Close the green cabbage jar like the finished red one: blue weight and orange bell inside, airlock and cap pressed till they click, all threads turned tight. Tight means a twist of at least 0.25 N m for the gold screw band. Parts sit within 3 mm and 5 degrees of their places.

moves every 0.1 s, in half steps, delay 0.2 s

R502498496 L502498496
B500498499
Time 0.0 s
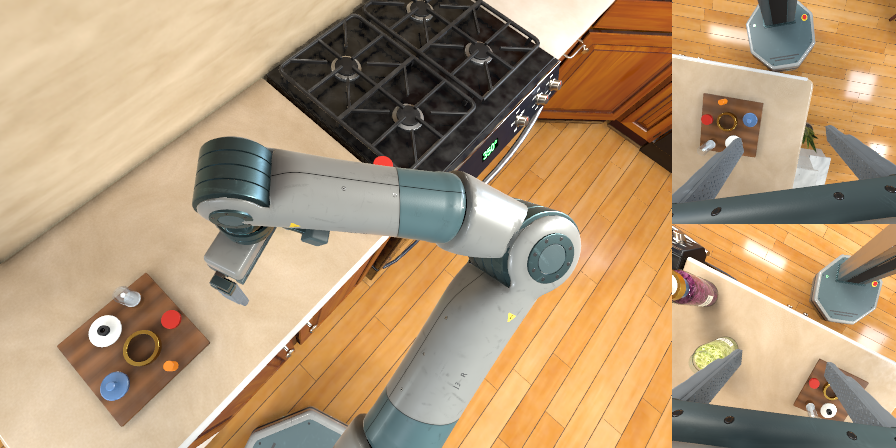C568 R481650291500600500457500410128e563604284 L391648209500600500457500410128e377596127

B499493497
B498485494
B496477491
B495470488
B494464485
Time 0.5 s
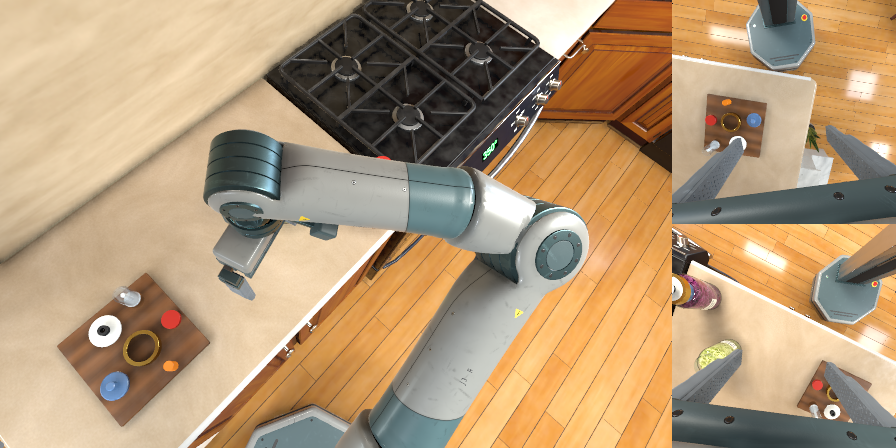C568 R485650294500600500456500410128e566604286 L394648214500600500456500410128e379596131

B493458482
R501498499 B492453481
B491448479
B490444477
B490441475
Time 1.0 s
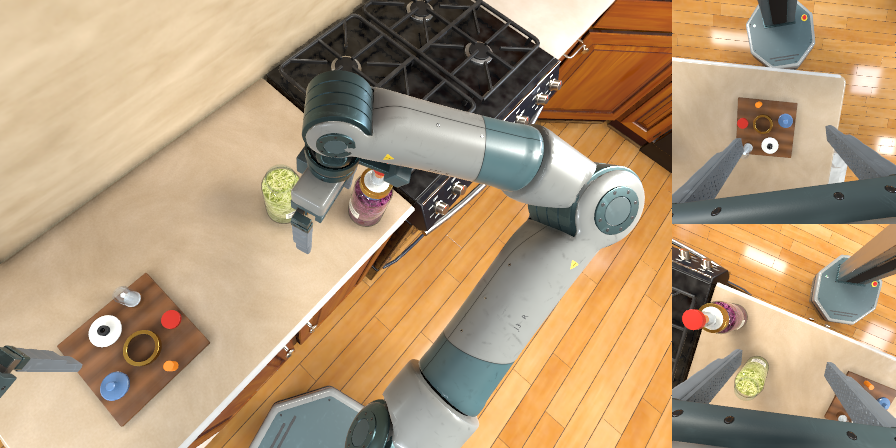C568 R509650314500600500450500413128e587604300 L413648240500600500451500413128e391596155

B489439474
B489437474
B489437474
B489437474
B489439474
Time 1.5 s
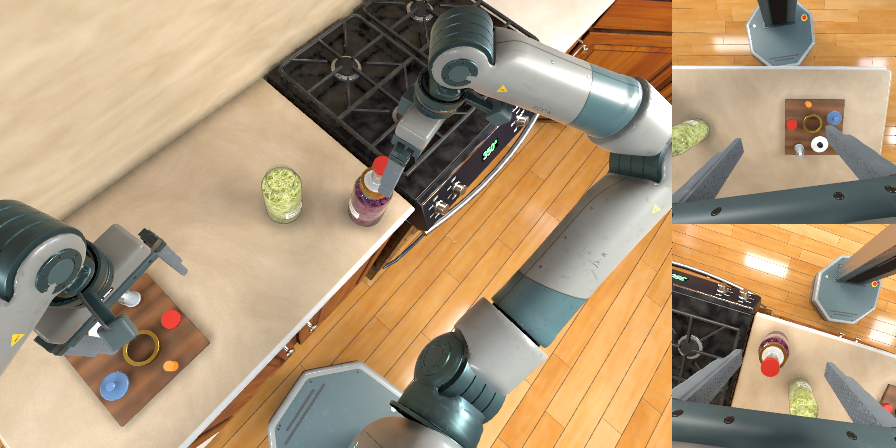C568 R546650341500600500442500418128e622604318 L443648276500600500442500418128e413596193

B490441476
B491444477
B491448478
B492453480
B493458483
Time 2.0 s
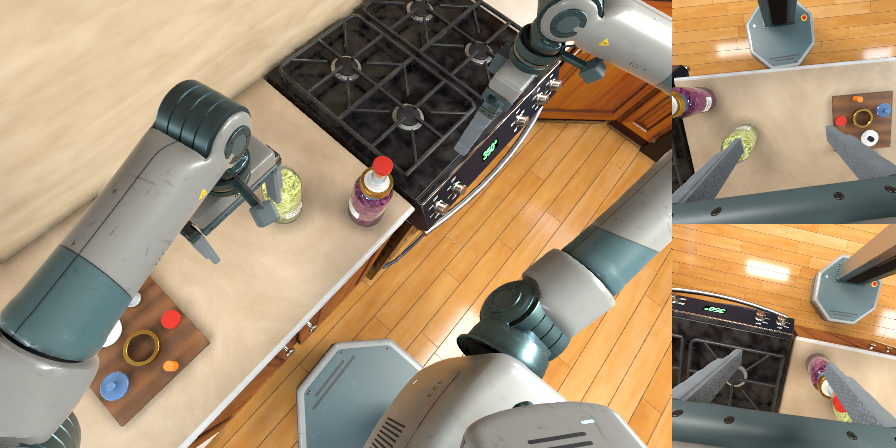C568 R584650362500600500435500424128e658604333 L476648307500600500435500424128e438596228

B494463485
B495470487
B496477490
B497484494
B499492497
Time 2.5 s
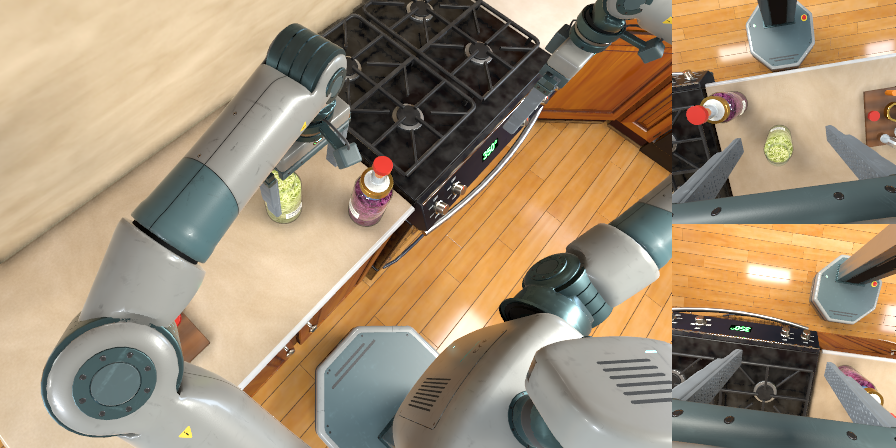C568 R610650374500600500430499428128e683604340 L498648326500600499430499428128e456596250

hold
hold
hold
hold
hold
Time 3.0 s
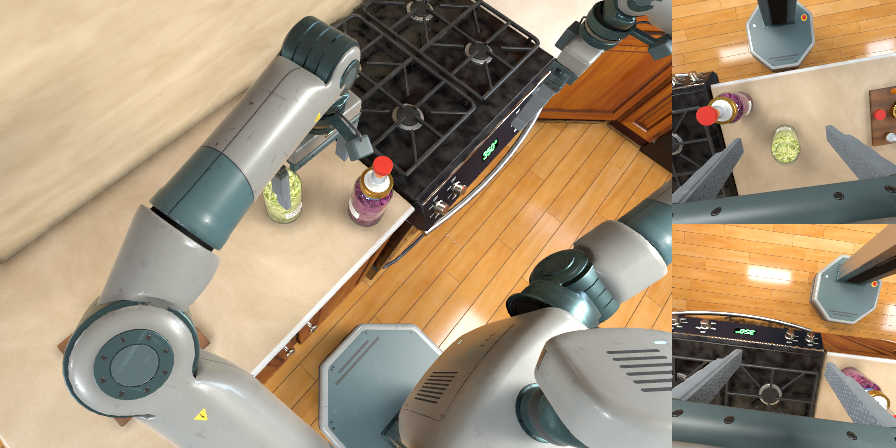C568 R612650375500600500430500429128e688604342 L500648328500600500430500429128e460596254

hold
hold
hold
L484506483
L470514471501498499500
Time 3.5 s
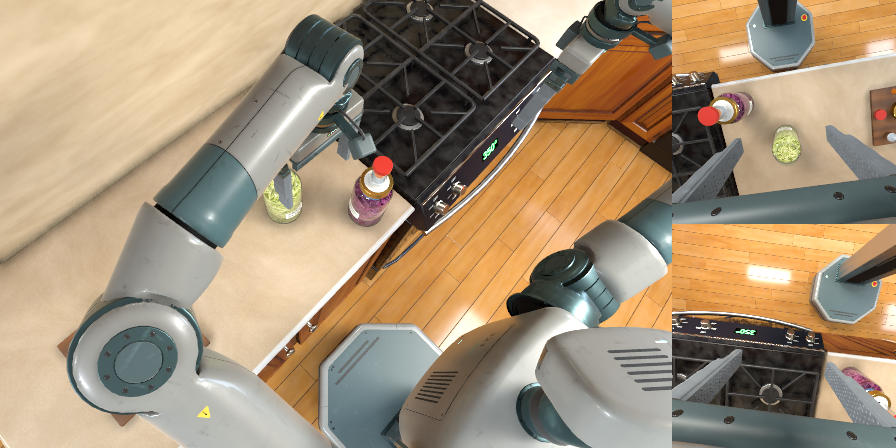C568 R613650376500600500430500429128e688604342 L501648328500600500430500429128e460596255

L448526453501496499500
L431534438500494500460
L415540424500492500460e432528424
L405544416500490500460e428532412
L399548411500488500460e428536403
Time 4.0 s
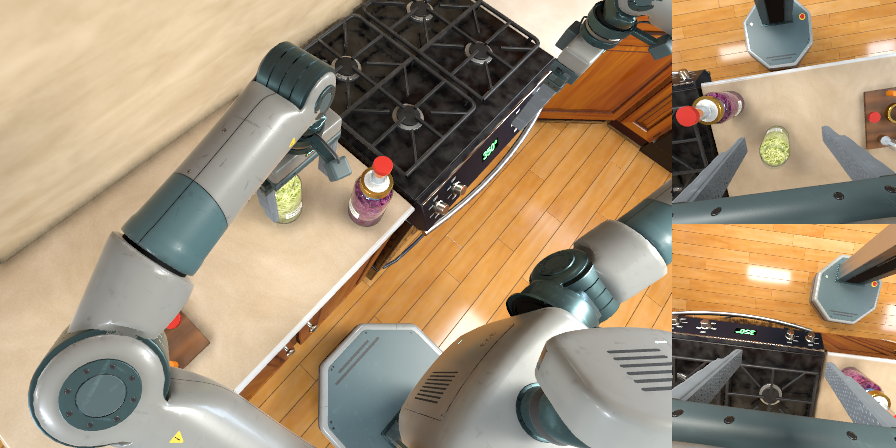C568 R613650376500600500430500429128e688604342 L493652321500600500431500427101e454599248

L397550411500488500460e431542400
L397552411500488500460e437544398
L397552411500488500500e442546398
L395552409499488501466e448548395
L397550408497488500500e454550395
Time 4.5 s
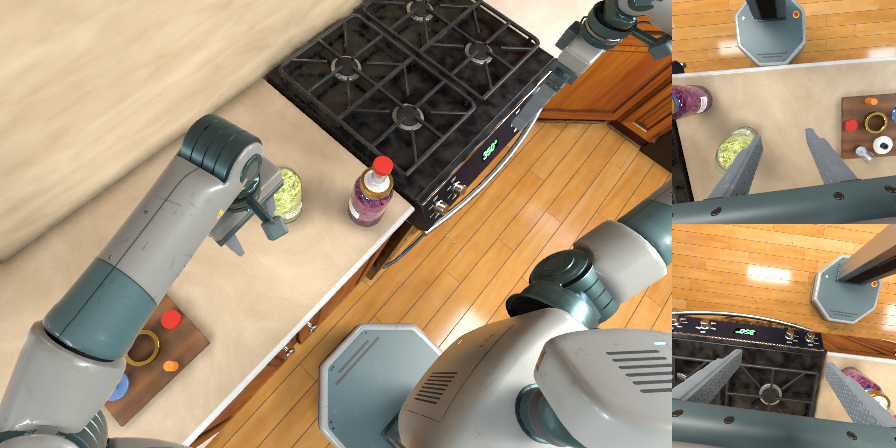C568 R613650375500600500430500429128e688604342 L473662304500600501437501422052e439606229

L397550408499488501500e461550397
L397552408500488500500e466552397
L395552409500488500500e472552397
L395552409500488500500e478552397
L395550409499488501500e483552400
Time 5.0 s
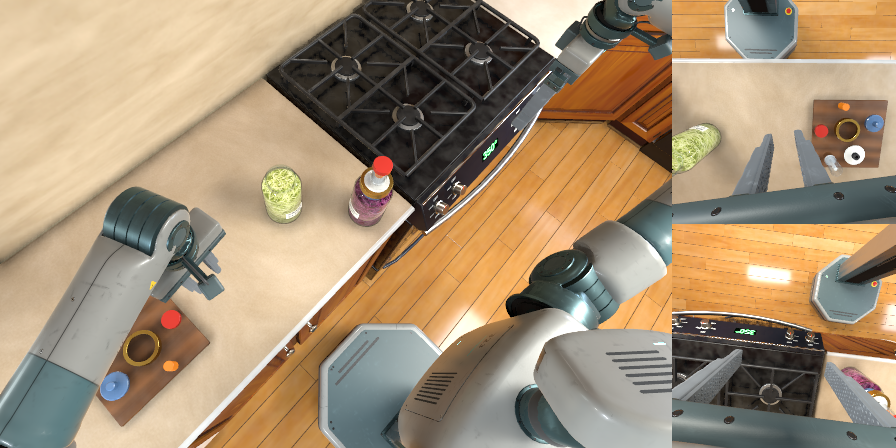C568 R613650376500600500430500429128e688604342 L452673287500600501444501417033e430615207

L395552409499488501500e489550403
L397552408499488501500
L395552409500488500500
L397552411500488500500
L398556412500488500500
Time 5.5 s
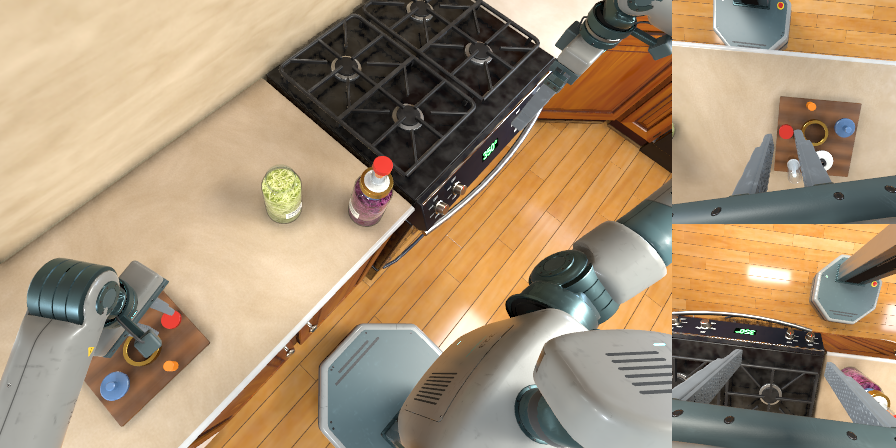C568 R613650375500600500430500429128e688604342 L431683269501600500451501413033e427626186

L399560413499488501500e506542428
L402566414499488501500e509538431
L408572419500488503500
L416578425500490503500
L434580441500492503500
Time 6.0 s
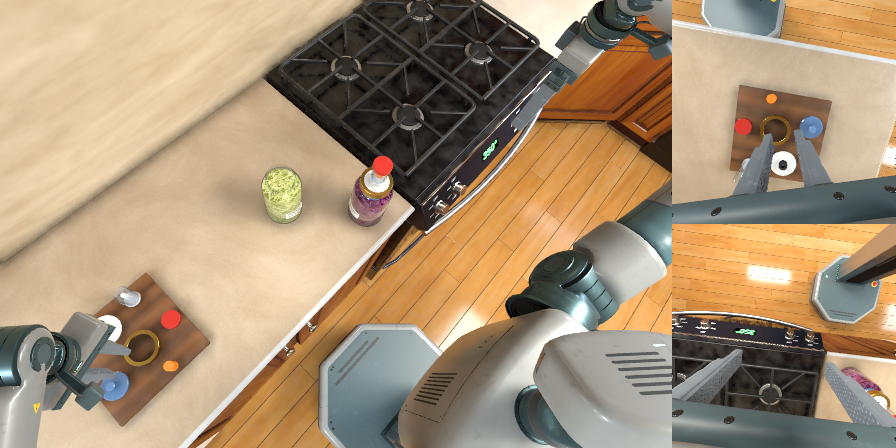C568 R613650375500600500430500429128e688604342 L411695252501600500458501409033e428635170

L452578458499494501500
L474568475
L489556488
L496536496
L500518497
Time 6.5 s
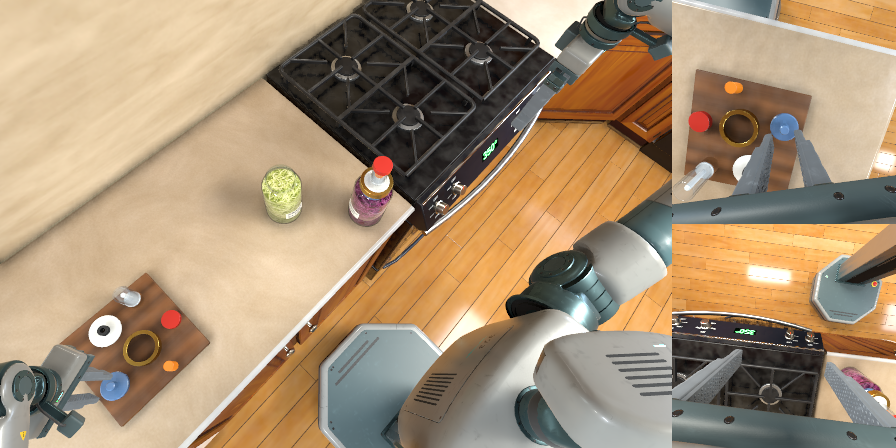C568 R613650375500600500430500429128e688604342 L400711243501600500463500407033e429643163

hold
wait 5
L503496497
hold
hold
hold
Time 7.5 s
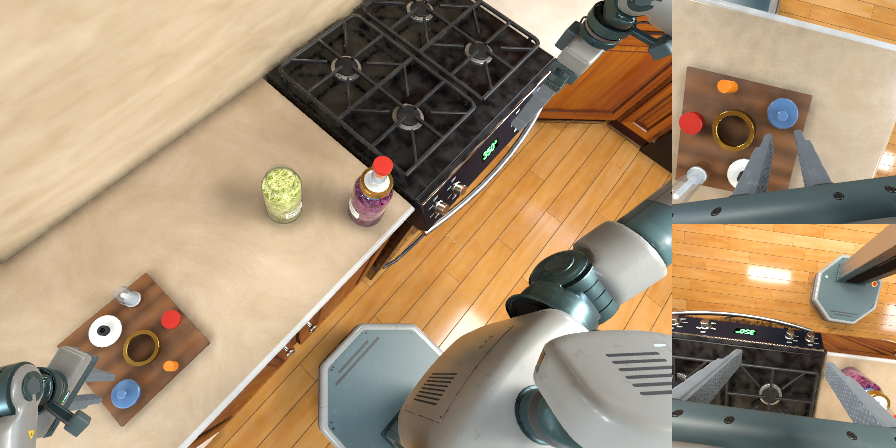C568 R613650375500600500430500429128e688604342 L399714242500600500463500407033e429644162

L513486493
L523474487501498501500
L533466483
L536470480
L533488483
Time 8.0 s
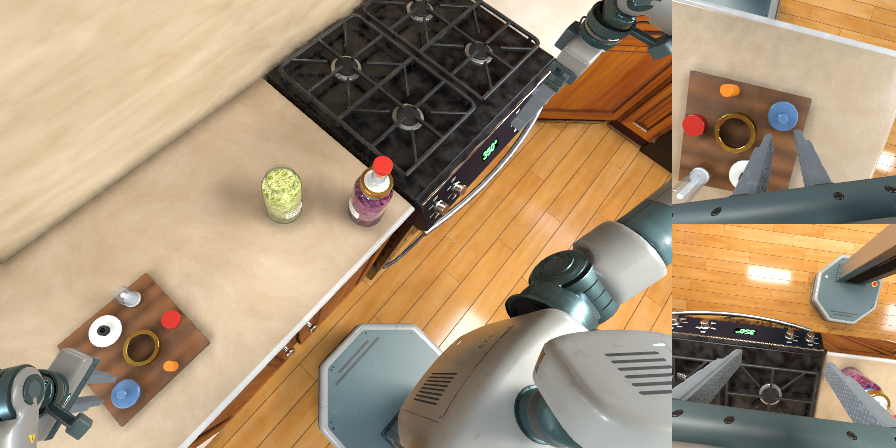C568 R613650375500600500430500429128e688604342 L401712241500600500463500407033e429644161

L523506487
L513522493
L507530496
L504524499
hold
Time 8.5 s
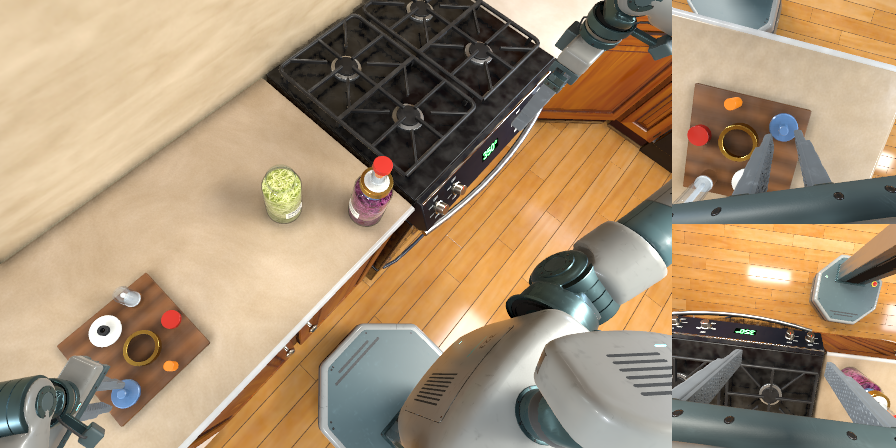C568 R613650375500600500430500429128e688604342 L406711239500600500464500407033e431644157

L501504499
hold
hold
hold
L501518499e498500504
L501536499e498502504
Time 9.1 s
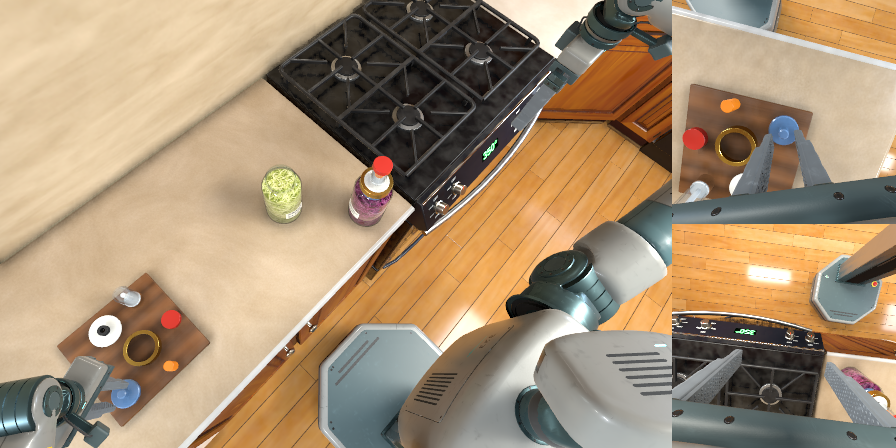C568 R613650375500600500430500429128e688604342 L406714239500600500464500407033e431646157

L501548499
L501546499
L501532499
hold
hold
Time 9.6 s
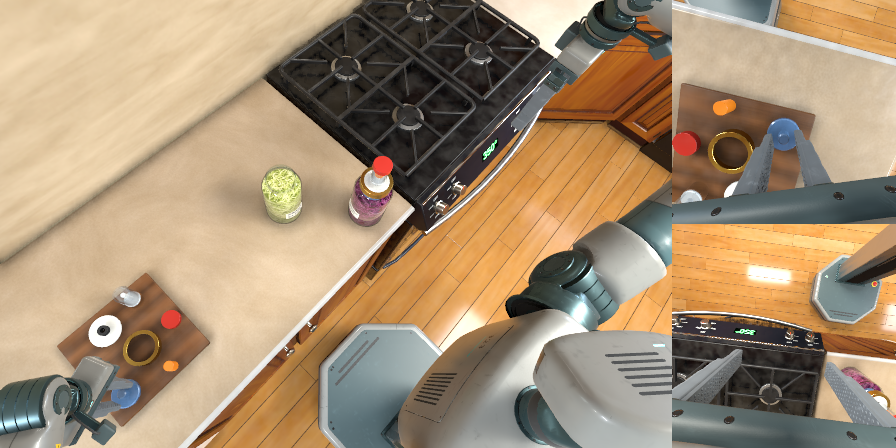C568 R613650375500600500430500429128e688604342 L406720239500600500464500407033e431646157

L501500499500502500478
hold
hold
hold
hold
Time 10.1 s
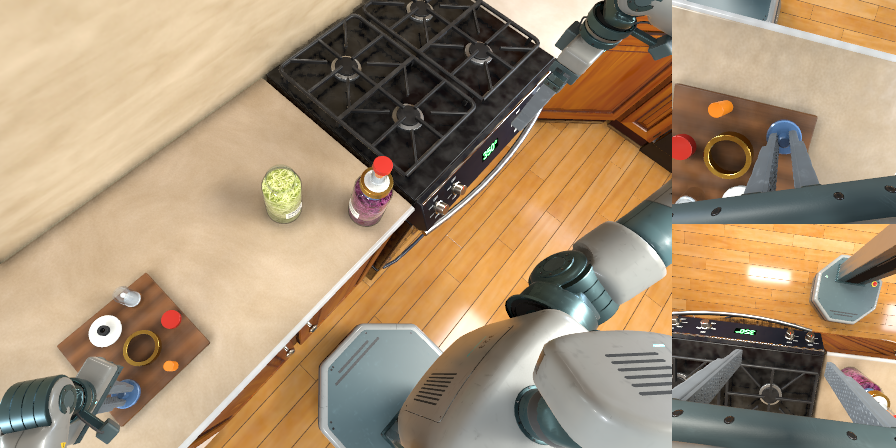C568 R613650375500600500430500429128e688604342 L406723239500600500463500407017e430647157

L501498499500500500492
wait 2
L504478502
L508454509
L520432527
L537422551
L556420577
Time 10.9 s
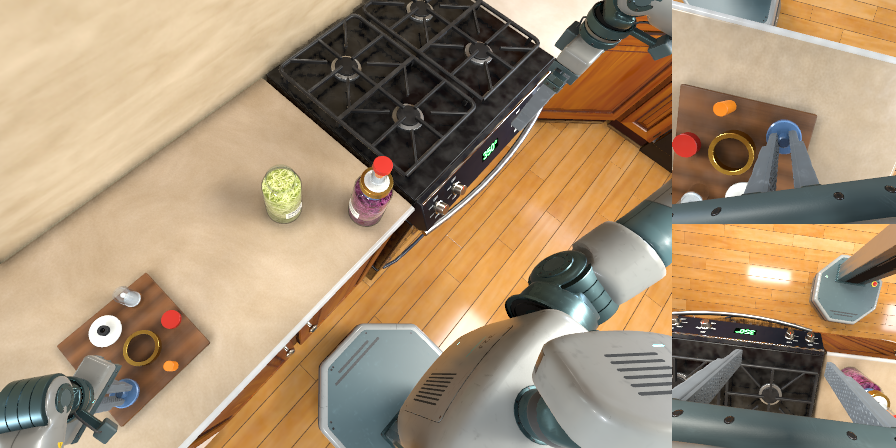C568 R613650375500600500430500429128e688604342 L407719239500600500463500407017e430646157

L569426594
L577432606e480452596
L582440610
L586446614
L587450616
